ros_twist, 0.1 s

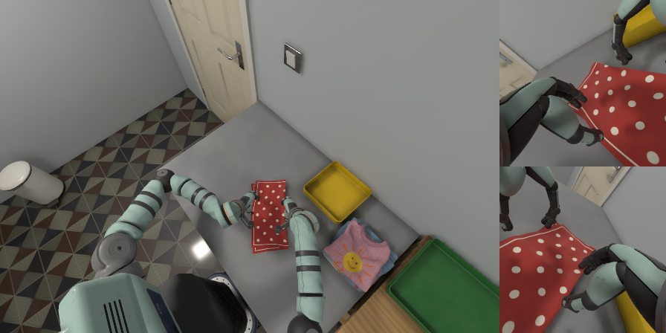R 605 76 53, -13 13 -98, 57 82 3, 50, tips 13 8 104, 18 71 106, 3 70 105. L 526 173 53, 15 -12 -98, -86 -51 -7, 50, tips 12 -8 105, 18 -70 105, 3 -71 106. Base. Camera 394 -127 983, 22 43 -88, 78 -61 -11

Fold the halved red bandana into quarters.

right_twist: {linear: {x: -0.002, y: 0.033, z: -0.035}, angular: {x: 0.03, y: 0.03, z: 0.24}}
right_gripper: {position: 0.050}
right_thumb: {thumb_x: 0.000, thumb_y: 0.000, thumb_z: 0.000}
right_index: {index_x: 0.000, index_y: 0.000, index_z: 0.000}
right_middle: {middle_x: 0.000, middle_y: 0.000, middle_z: 0.000}
left_twist: {linear: {x: 0.005, y: -0.035, z: -0.031}, angular: {x: -0.04, y: -0.06, z: 0.23}}
left_gripper: {position: 0.050}
left_thumb: {thumb_x: 0.000, thumb_y: 0.000, thumb_z: 0.000}
left_index: {index_x: 0.000, index_y: 0.000, index_z: 0.000}
left_middle: {middle_x: 0.000, middle_y: 0.000, middle_z: 0.000}
cmd_vel: {linear: {x: 0.000, y: 0.000}, angular: {z: 0.00}}
